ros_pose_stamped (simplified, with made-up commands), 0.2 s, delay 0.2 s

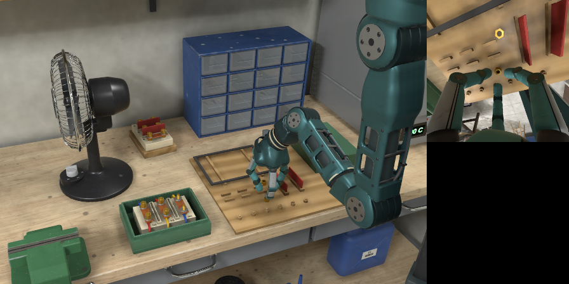R 341 -95 51, 0 0 -100, -99 -14 0, 27, tips 0 -22 152, 19 11 152, -19 11 152. Base. Camera -112 836 833, 48 -70 -53, -82 -57 2
pose: {position: {x: 0.3408, y: -0.0946, z: 0.0506}, orientation: {x: -0.754, y: 0.657, z: 0.000, w: 0.001}}
gripper: {position: 0.0275}
thumb: {thumb_x: 0.0000, thumb_y: -0.0220, thumb_z: 0.1523}
index: {index_x: 0.0191, index_y: 0.0110, index_z: 0.1521}
middle: {middle_x: -0.0191, middle_y: 0.0110, middle_z: 0.1521}
base: {forward: 0.0000, left: 0.0000, turn_left: 0.000}

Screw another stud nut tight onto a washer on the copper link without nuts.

pose: {position: {x: 0.3407, y: -0.0945, z: 0.0388}, orientation: {x: -0.771, y: 0.637, z: 0.000, w: 0.001}}
gripper: {position: 0.0279}
index: {index_x: 0.0193, index_y: 0.0115, index_z: 0.1523}
middle: {middle_x: -0.0196, middle_y: 0.0108, middle_z: 0.1523}
base: {forward: 0.0002, left: 0.0000, turn_left: 0.000}
